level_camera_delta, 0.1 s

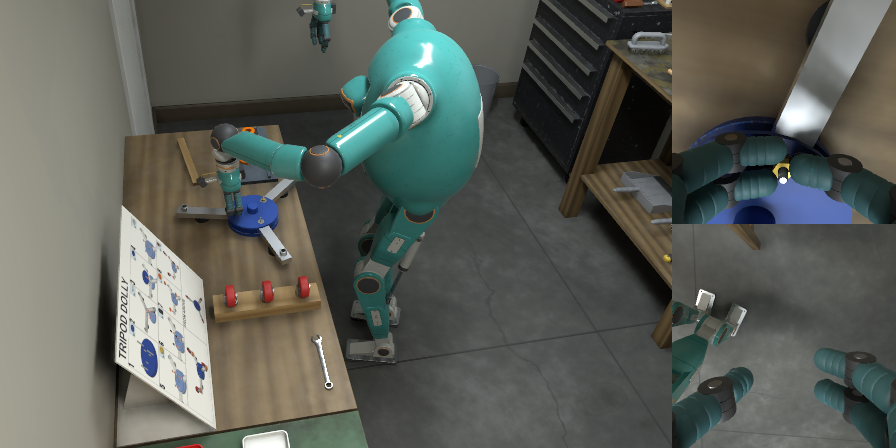R -2 977 2021, 0 100 0, -35 0 94, 40, tips 0 -29 145, 12 28 146, -12 28 146. L -227 1151 1357, 1 100 1, -36 0 93, 4, tips 0 12 130, 12 -7 129, -12 -11 131. Base. Camera 1187, 3 66 75, 100 -5 0

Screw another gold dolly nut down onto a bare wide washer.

R500500500500500500499t500500500i500500500m500501500 L500500503501557500496t500491495i500504498m500507496
